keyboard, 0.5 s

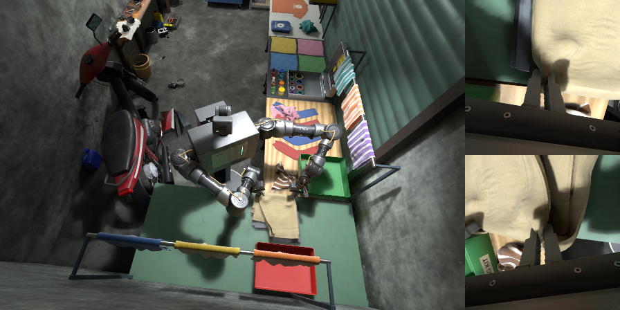R 226 1414 476, 51 83 -23, -86 51 -3, 8. L 432 1413 457, -17 93 -32, -98 -13 15, 7. Base. Camera 2278, 2 88 48, 100 -2 0

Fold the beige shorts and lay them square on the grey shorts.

R> r10 s7 k1 x3 L> r10 s6 k1
